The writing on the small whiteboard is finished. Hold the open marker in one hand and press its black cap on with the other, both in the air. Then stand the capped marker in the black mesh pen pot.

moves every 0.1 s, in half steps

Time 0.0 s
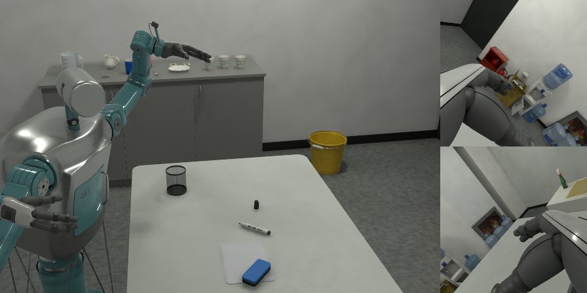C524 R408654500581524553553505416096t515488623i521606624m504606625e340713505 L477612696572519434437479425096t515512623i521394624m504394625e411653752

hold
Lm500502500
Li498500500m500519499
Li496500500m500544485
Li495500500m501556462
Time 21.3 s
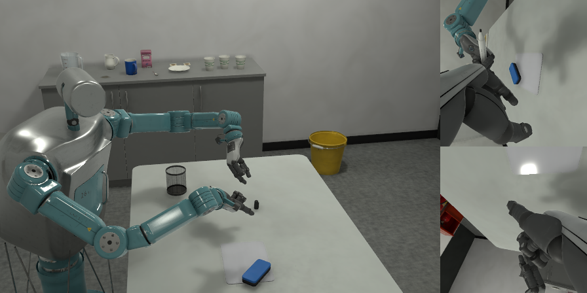C524 R520695602568474568494592540000t566595579i523546557m505545554e422707543 L521710644553583483531500595021t515478625i515428625m507457574e455684719

R493456539517520529500 L544572564500492500500
R494464541517520529500 L540570561500492500500
R494474541516520527500e513480507 L530568547500494500500
R494484541516520527500e512480505 L523564532500494498500
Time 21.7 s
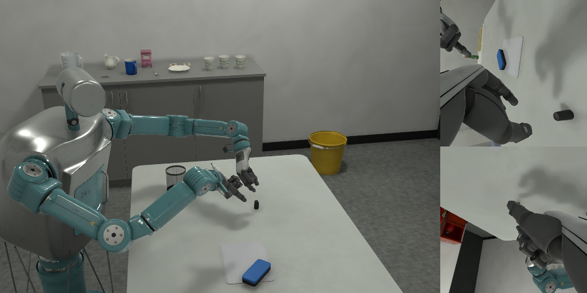C524 R519688611582482554484584552000t566595579i523546557m505545554e425703544 L529724656554583485526500597021t515478625i515428625m507457574e452689721

R493496539517520529500 L511558515
R494506541515520529500 L505550506
R494516541515520529500 L500536500
R495524539517520529500 L500522500
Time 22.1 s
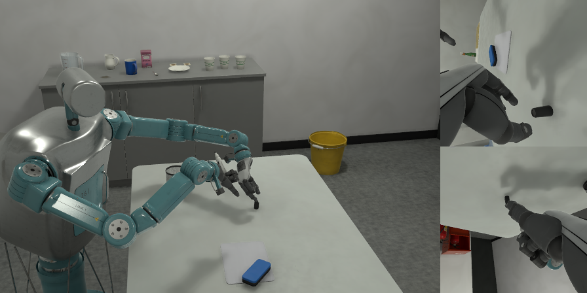C524 R518691619592495540476573564000t566595579i523546557m505545554e427702549 L530734657554583486525500597021t515478625i515428625m507457574e451693721

R495530539516520527500 L500512500
R495534537514520525500e502506528
R495532531512516523500e503498516
R496526526510514519500e507490509
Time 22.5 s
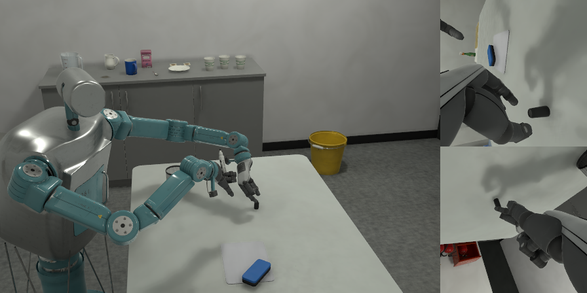C524 R518698625596508527474561575000t566595579i523546557m505545554e427703554 L530735657554583486525500597021t515478625i515428625m507457574e451694720

R498522522509512515500e505490508
R498516518507508513500e505494508
R497512512505506510500e505494506
R501508508503504506500e504492502
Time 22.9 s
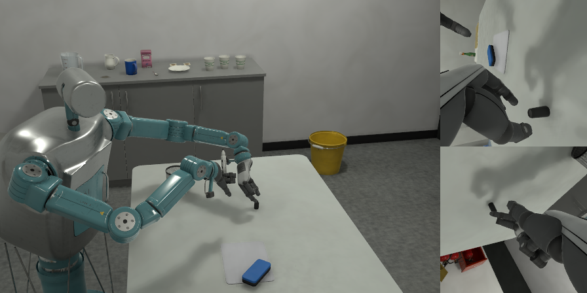C524 R518701629597515521474555579000t566595579i523546557m505545554e428701556 L530735657554583486525500597021t515478625i515428625m507457574e451694720

Re502494500
hold
L500500500
hold
R498500500
L500510500
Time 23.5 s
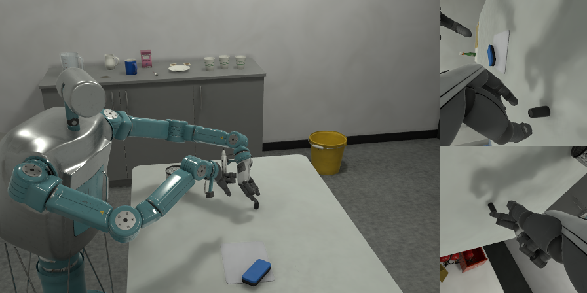C524 R518701629596515521474555579000t566595579i523546557m505545554e429701556 L530735657554583486525500597021t515478625i515428625m507457574e451694720

L500520502500502502500
L500526500
L500528500
L500526500
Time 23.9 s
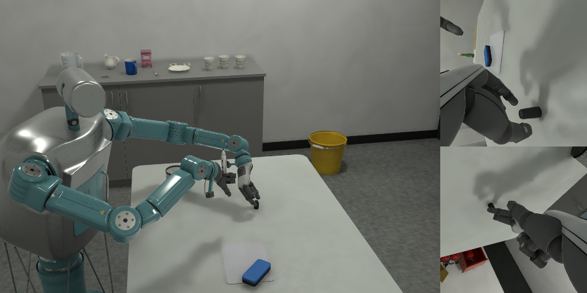C524 R518702629596515521474555579000t566595579i523546557m505545554e429701556 L530740658553583486526500597021t515478625i515428625m507457574e451696719

L500522500
L500516500
L500512500
hold
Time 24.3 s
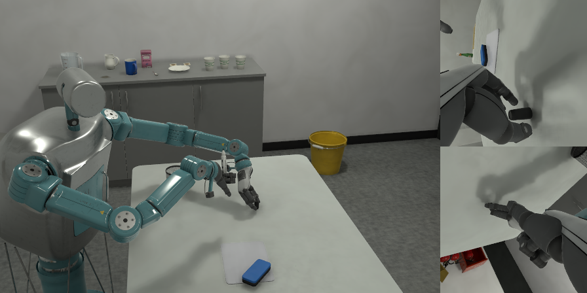C524 R518702629596515521474555579000t566595579i523546557m505545554e429701556 L530743658554583486526500597021t515478625i515428625m507457574e451697719

hold
Lt500496500i500503500
Lt500494500i500505500
Lt500494500
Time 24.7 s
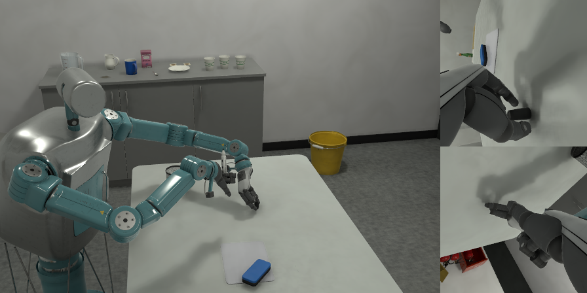C524 R518702629596515521474555579000t566595579i523546557m505545554e429701556 L530744657553583486526500597015t515474625i515431625m507457574e451697719

Lt500494500i500505500
Lt500495500i500505500
Lt500495500i500505500
Lt500495500i500505500
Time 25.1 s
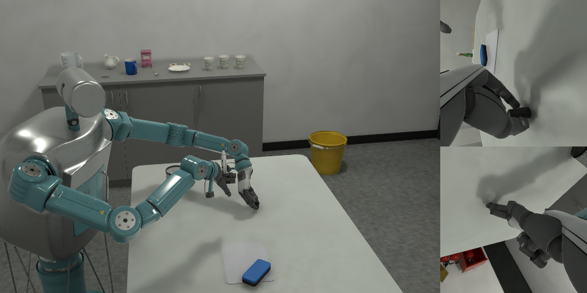C524 R518702629596515521474555579000t566595579i523546557m505545554e429701556 L530744657554583486526500597007t515468625i515436625m507457574e451697719

Lt500495500i500505500
Lt500495500i501505500
Lt500496499i500504499
Lt501491497i502509497m500500498
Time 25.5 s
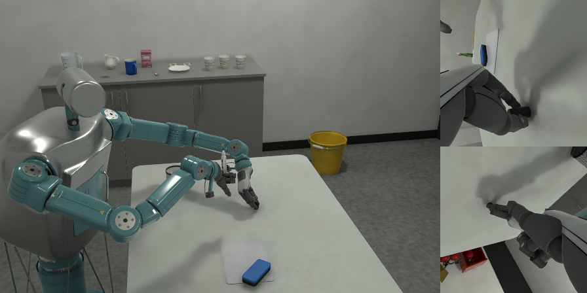C524 R518702629596515521474555579000t566595579i523546557m505545554e429701556 L530744657554583486526500597003t515466625i515439626m507456574e451697719

Lt501485494i502514494m500500497
Lt502484494i503515494
Lt501484494i502516494m500500497
Lm500500497
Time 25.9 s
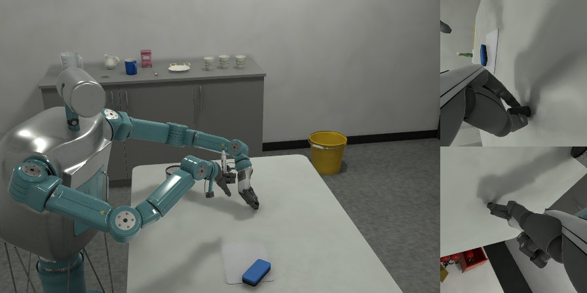C524 R518702629596515521474555579000t566595579i523546557m505545554e429701556 L530744657554583486526500597001t515464624i516440625m507456571e451697719

Lm500500497
Li503516495m500500497
L500498500
L500490500m500500497
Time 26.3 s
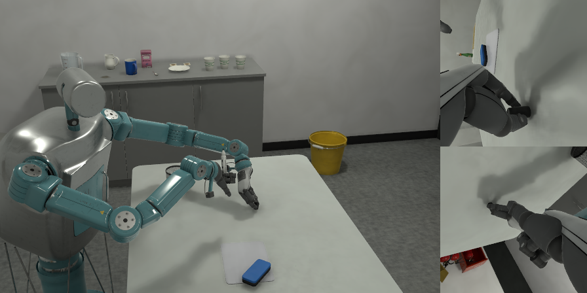C524 R518702629596515521474555579000t566595579i523546557m505545554e429701556 L530743657553583486526500597001t515464624i516439626m507456567e451697719

L500478500
L498460500t502485495m500500497
L494444501498498500500
L486426499492496499500
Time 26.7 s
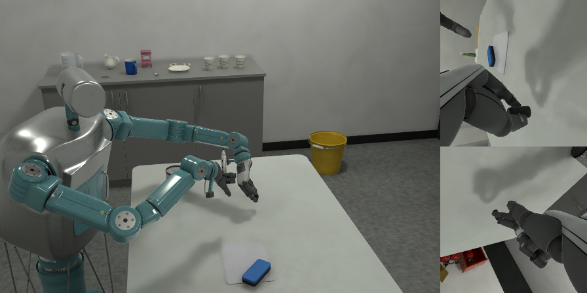C524 R518702629596515521474555579000t566595579i523546557m505545554e429701556 L529734657554583485525501597001t515464624i516439626m507456564e451694721

L476416498484494499500m500499498e483470538
L464406497478492500500
L455404496476492502500
L453404496474490500500
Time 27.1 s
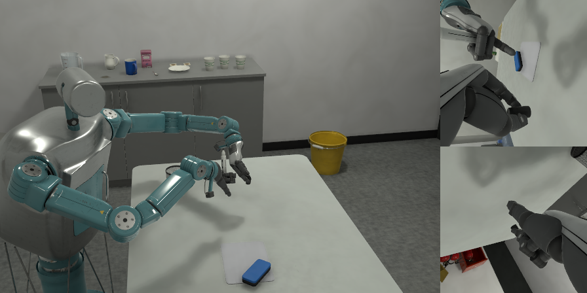C524 R518702629596515521474555579000t566595579i523546557m505545554e429701556 L521713656555580476519517597002t515464624i516439626m507455563e446688730

L455404496474490500500
R500500500 L454402498474490500500
L453402496474490500500
L453404496474490502500
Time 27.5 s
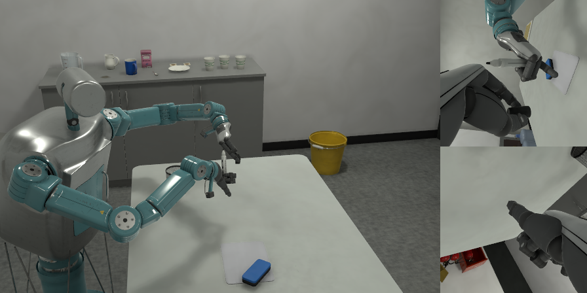C524 R518702629596515521474555579000t566595579i523546557m505545554e429701556 L511692655557575466511535593002t515464624i516439626m507455563e438682739

L455404496474490502500
L457406496474492500500
L457412496476492500500
L461428491478492500500
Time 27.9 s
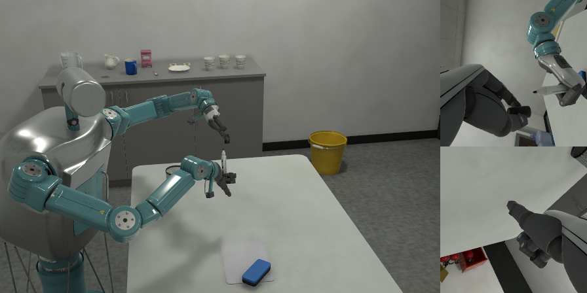C524 R518702629596515521474555579000t566595579i523546557m505545554e429701556 L502672654559568457504551586002t515464624i516439626m507455563e432677744

L467446485480492500500
L480482478486496501500
L494514474
L502524478498500500500
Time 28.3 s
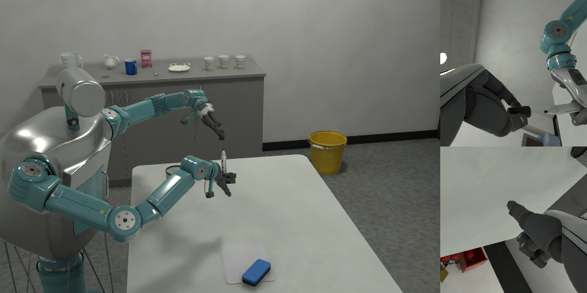C524 R518702629596515521474555579000t566595579i523546557m505545554e429701556 L498670650560565453501558581002t515464624i516439626m507455563e430676746

L503520486
hold
L500504498
hold
hold
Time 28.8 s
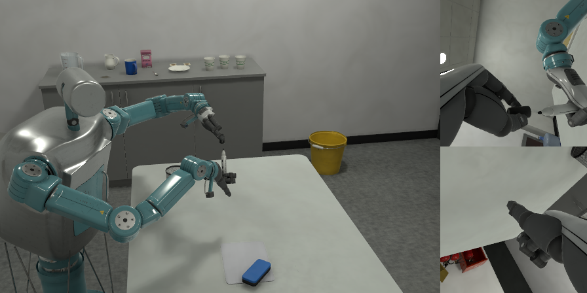C524 R518702629596515521474555579000t566595579i523546557m505545554e429701556 L499671648560564453501558581002t515464624i516439626m507455563e431676745

L502508498494500501500
L504514498490500499500
L506520495490500499500
L503520492492502501500
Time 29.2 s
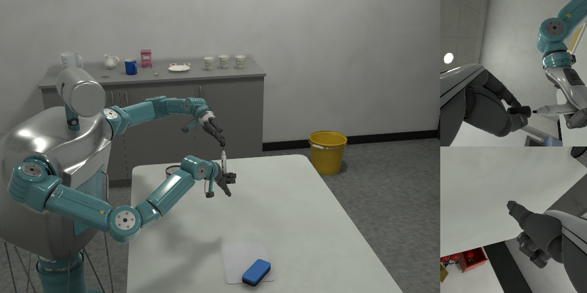C524 R518702629596515521474555579000t566595579i523546557m505545554e429701556 L499675647560561449502563577002t515464624i516439626m507455563e430678745

L503522488
L503520486498500500500t503485495
L501518486
L499514488
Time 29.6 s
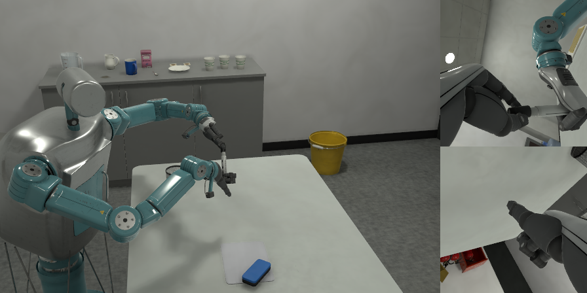C524 R518702629596515521474555579000t566595579i523546557m505545554e429701556 L500679644560560447502565576002t517464624i516440626m507455563e431680744

L501512492
L501508494
Ri500501499m500501499
Rm500502498
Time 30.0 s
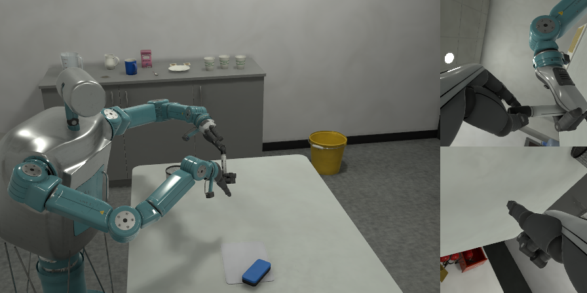C524 R518702629596515522474555579000t566595579i522545557m505545554e428701556 L500680643560560448502565576002t517464624i516440626m507455563e432680744

Rm500501499
Ri501502498m500502498
L500502500t502481493i503520492
L500504498t503470486i505531484m500500501
L499508494t504463480i507537478
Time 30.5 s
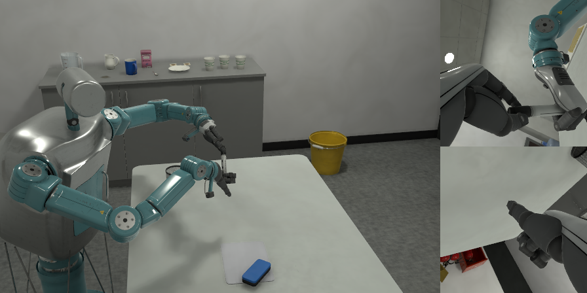C524 R518702629596515521474555579000t566595579i523545557m505545554e429701556 L500680643560560448502565576001t517464624i517440625m507455563e432680744

Ri500501499 L499514490i507538478
Ri500501498 L501516488
L501520486m500500499
R500494504502502502500 L501522486t506464481
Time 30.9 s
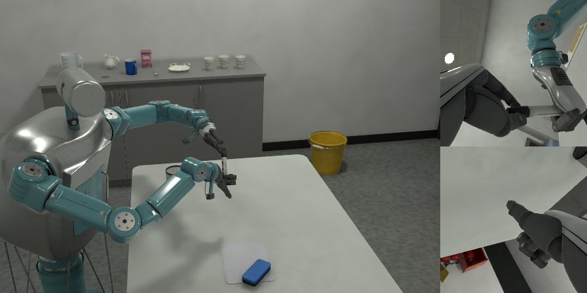C524 R518703628597515521474555579000t566595579i523545557m505544553e428701555 L500682641561560447502565576000t514463624i516440625m507455563e433681743

Ri500503498m500503498 L501524486
L501524486
hold
hold
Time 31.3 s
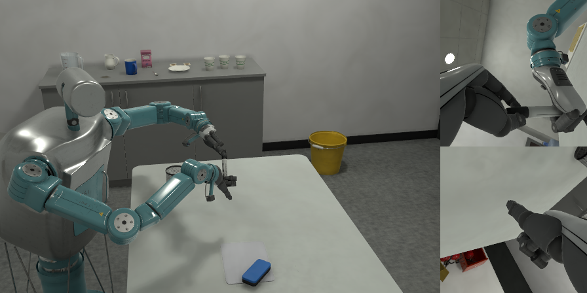C524 R518704627597514522474555579000t567595579i523545557m505544553e428702555 L500684640561559447502565576000t513463624i516440625m507455563e433682742

L500514496
R497484512 L498508500
L498502504t509464481i508537478
R497486510500502504500 L499498506
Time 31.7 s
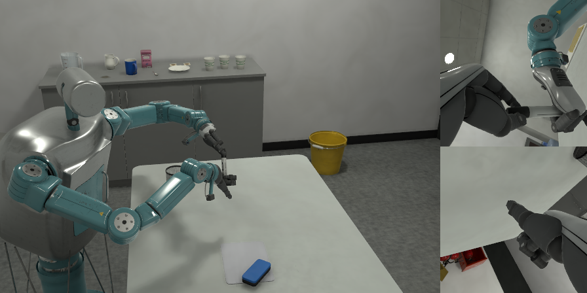C524 R518703628597514522474555579000t567595579i523545557m505545553e428702555 L500683641560560447502565576000t514463624i516440625m507455563e433681743

L501498506
L500496504
L500498502
hold
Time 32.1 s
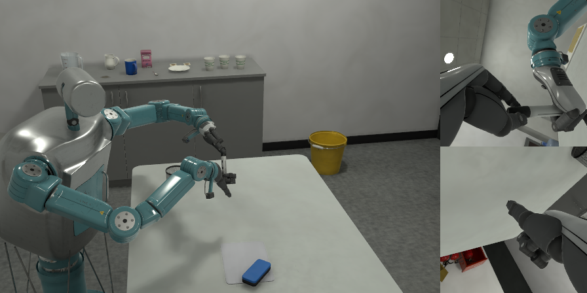C524 R518702629597515522474555580000t566595579i523545557m505545553e428701556 L500681642560560447502565576000t515463624i516440625m507455563e432681743

hold
hold
L500502502t506470485i507532483
L500498504t505475489i505527487
L500496504t505478491i505524489
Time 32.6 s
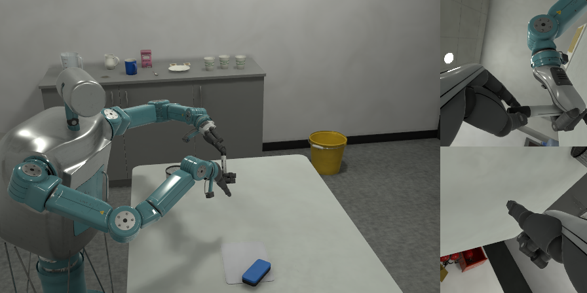C524 R518702629597515522474555580000t566595579i523545557m505545553e428701556 L500681643560560447502565576001t516463624i516440625m507455563e432681744

L500496504t504481493i504522491
L500496504t504483494i504520492
L498494504t503486495i503516494
Rm500503499 Lt503487496i502515495
